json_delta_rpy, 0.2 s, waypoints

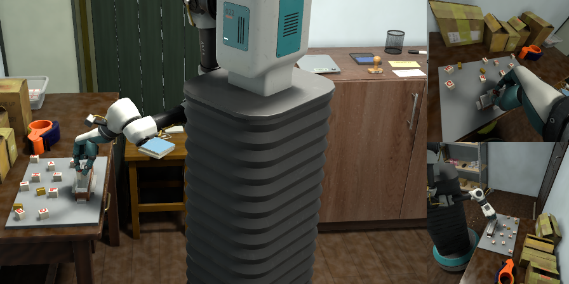R 331 -350 850, 35 5 -94, 12 -99 -1, 5, tips 15 32 124, 16 60 125, 7 45 64, -10 43 56, -22 41 52. Base. Camera 1103 974 1712, -62 -63 -46, -72 70 1

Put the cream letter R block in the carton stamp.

{"arm": {"position": {"x": -22.6, "y": -27.8, "z": -0.7}, "rotation": {"roll": 0.4, "pitch": 0.4, "yaw": -20.0}, "grip": 0.00, "thumb": {"thumb_x": 3.6, "thumb_y": 27.1, "thumb_z": -11.4}, "index": {"index_x": 4.7, "index_y": -25.3, "index_z": -11.4}, "middle": {"middle_x": 0.0, "middle_y": 0.0, "middle_z": -1.0}, "ring": {"ring_x": -0.1, "ring_y": -0.6, "ring_z": 0.2}, "little": {"little_x": 0.2, "little_y": 0.5, "little_z": -0.5}}, "base": {"forward": 0.0, "left": 0.2, "turn_left": 0.0}}
